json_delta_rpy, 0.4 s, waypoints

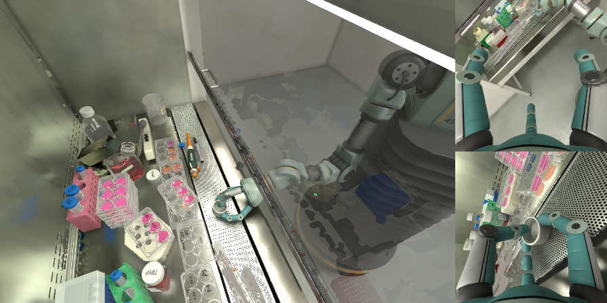R 508 -579 35, 65 -67 -36, -25 26 -93, 30, tips 0 -12 138, 28 5 144, -28 4 144. L 403 19 229, 34 -79 -50, -91 -41 2, 142, tips 0 82 147, 71 -41 147, -71 -41 147. Camera 792 -430 677, -60 -27 -76, -42 91 1

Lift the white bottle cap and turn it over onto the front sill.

{"right": {"position": {"x": 0.4, "y": 4.6, "z": 12.9}, "rotation": {"roll": -2.4, "pitch": 6.8, "yaw": 1.4}, "grip": 0.36, "thumb": {"thumb_x": 0.0, "thumb_y": -20.1, "thumb_z": 8.6}, "index": {"index_x": 0.8, "index_y": 14.2, "index_z": 3.3}, "middle": {"middle_x": -1.0, "middle_y": 15.4, "middle_z": 3.4}}, "left": {"position": {"x": -0.1, "y": -0.1, "z": 0.0}, "rotation": {"roll": 0.0, "pitch": -0.1, "yaw": 0.0}}}
